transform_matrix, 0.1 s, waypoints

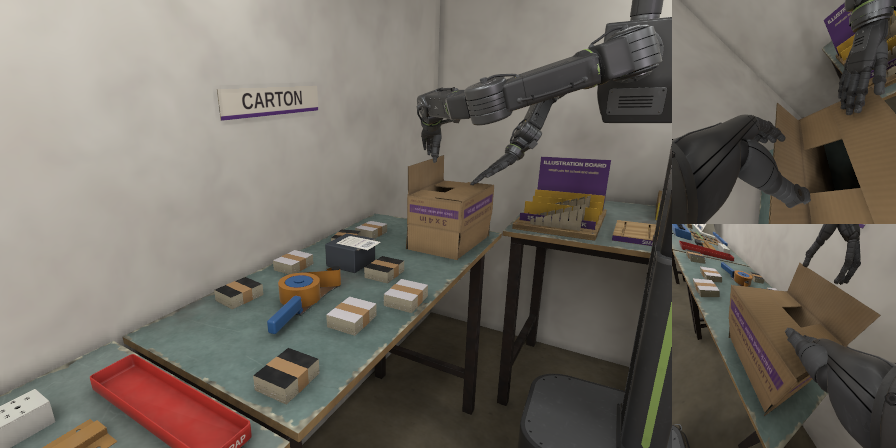R 384 -87 187, -14 25 -96, 90 44 -2, 25, tips 47 87 63, 22 121 81, 5 129 86, -13 122 81, -33 103 71. L 569 39 300, 0 0 -100, -30 95 0, 71, tips 13 -2 105, 17 -81 105, 3 -90 102, -10 -98 98, -24 -95 80. Base. Camera 81 1410 531, 52 -80 -30, -85 -53 -4
right matrix: -0.419 0.897 -0.139 0.384 0.863 0.441 0.247 -0.087 0.283 -0.016 -0.959 0.187; gripper: 0.025; thumb: 0.047 0.087 0.063; index: 0.022 0.121 0.081; middle: 0.005 0.129 0.086; ring: -0.013 0.122 0.081; little: -0.033 0.103 0.071
left matrix: -0.953 -0.301 0.005 0.569 -0.301 0.953 0.005 0.039 -0.006 0.003 -1.000 0.300; gripper: 0.071; thumb: 0.013 -0.002 0.105; index: 0.017 -0.081 0.105; middle: 0.003 -0.090 0.102; ring: -0.010 -0.098 0.098; little: -0.024 -0.095 0.080
base: 0.000 0.000 0.000

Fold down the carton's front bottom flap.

right matrix: -0.408 0.894 -0.187 0.379 0.863 0.444 0.240 -0.087 0.297 -0.064 -0.953 0.178; gripper: 0.010; thumb: 0.048 0.087 0.063; index: 0.022 0.122 0.080; middle: 0.003 0.119 0.095; ring: -0.015 0.108 0.094; little: -0.033 0.103 0.072
left matrix: -0.858 -0.513 -0.003 0.581 -0.513 0.858 0.001 0.046 0.002 0.002 -1.000 0.307; gripper: 0.081; thumb: 0.013 0.023 0.096; index: 0.018 -0.097 0.099; middle: 0.003 -0.098 0.101
base: 0.000 -0.001 0.000
